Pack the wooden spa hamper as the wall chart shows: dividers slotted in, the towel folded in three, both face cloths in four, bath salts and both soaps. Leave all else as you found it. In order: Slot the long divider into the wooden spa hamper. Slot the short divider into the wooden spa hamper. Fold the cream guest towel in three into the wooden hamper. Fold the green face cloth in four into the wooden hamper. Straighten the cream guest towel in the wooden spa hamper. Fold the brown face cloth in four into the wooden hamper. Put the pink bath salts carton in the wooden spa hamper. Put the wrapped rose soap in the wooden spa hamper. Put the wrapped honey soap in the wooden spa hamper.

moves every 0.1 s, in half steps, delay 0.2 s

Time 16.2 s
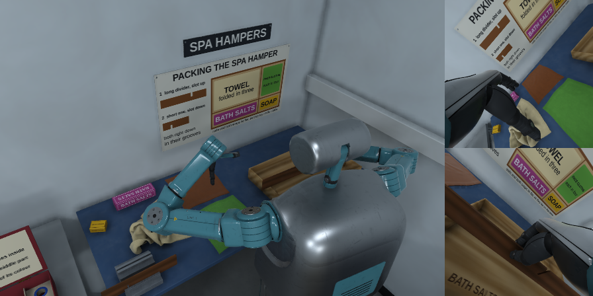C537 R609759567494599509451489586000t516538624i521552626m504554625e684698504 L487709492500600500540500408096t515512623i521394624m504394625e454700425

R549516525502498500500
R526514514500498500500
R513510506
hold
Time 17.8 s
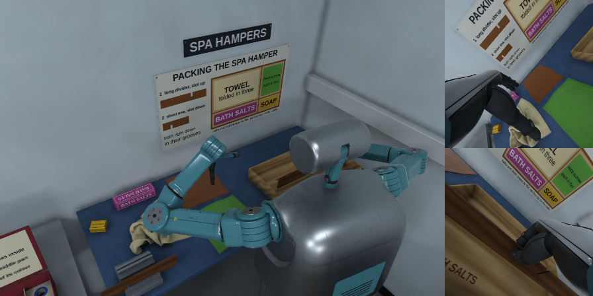C537 R620762573493599510448488585000t515538624i521552626m504554625e688696501 L487709492500600500540500408096t515512623i521394624m504394625e454700425

R498504502
R497508504500502502500
R497512504498502502500
R500520502
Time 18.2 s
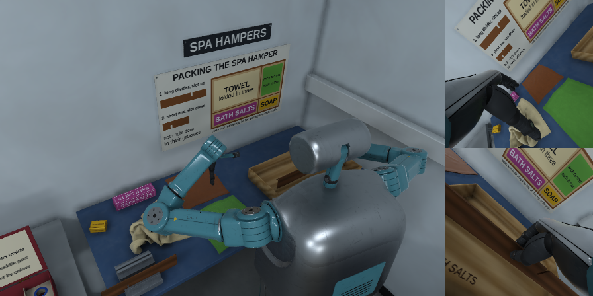C537 R620763574493599510449488585000t515538624i521552626m504554625e687697501 L487709492500600500540500408096t515512623i521394624m504394625e454700425

R502524502
R502520502
R502510502502500498500
R502508500503500496500
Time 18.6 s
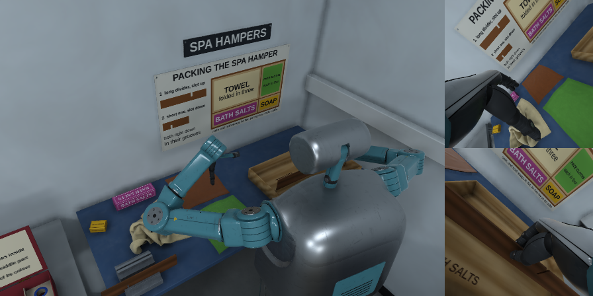C537 R620768574493599509449489585000t515538624i521552626m504554625e686699502 L487709492500600500540500408096t515512623i521394624m504394625e454700425

R498510498503500496500
R496512497503500496500
R498510500
hold
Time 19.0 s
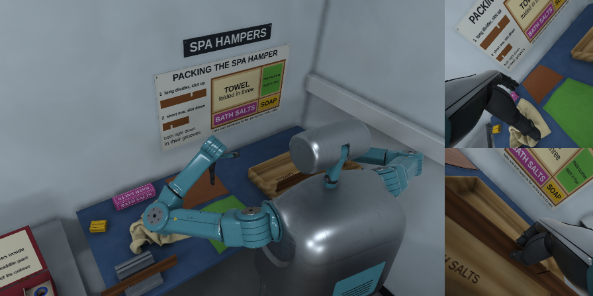C537 R620770574495599511449488585000t515538624i521552626m504554625e685700502 L487709492500600500540500408096t515512623i521394624m504394625e454700425

hold
hold
R498502498t502516494i499489496m500495497
R496504497502500498500t503525489i499483492m501492495
R496506497t504527488i498481491m501491495
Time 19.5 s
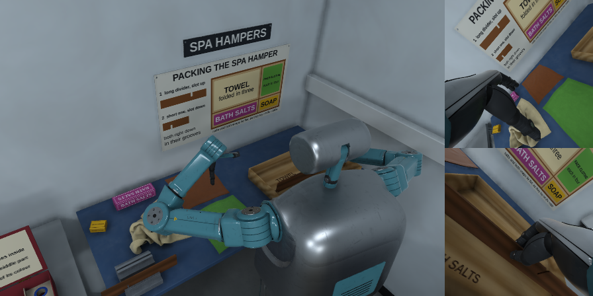C537 R620771574496599511449489585000t515538624i521552626m504554625e685701502 L487709492500600500540500408096t515512623i521394624m504394625e454700425

R498508498
R498510500
R496512499
R496512497e495500505
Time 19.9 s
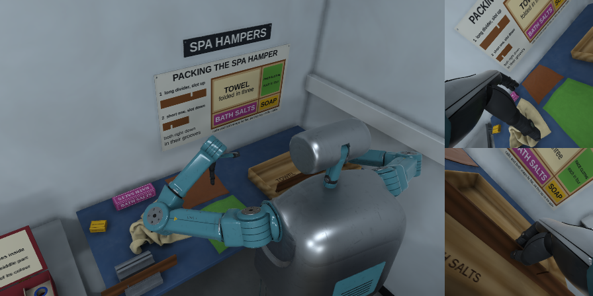C537 R620772574496599512449488585000t515539624i523551625m505553624e685702502 L487709492500600500540500408096t515512623i521394624m504394625e454700425

R498512498
R500510500
R500512500
R500512500t504528487
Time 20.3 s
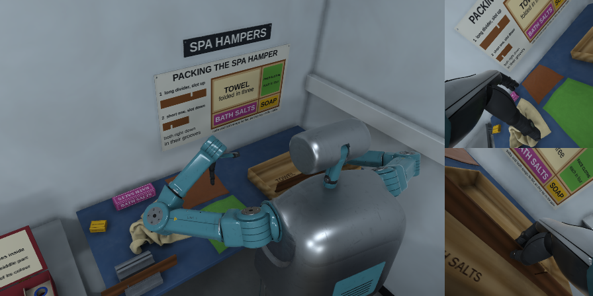C537 R620775574496599512449488585000t515539624i523551625m505553624e684702503 L487709492500600500540500408096t515512623i521394624m504394625e454700425

R500512498
R500516498
R500500502500500500500
R500500500
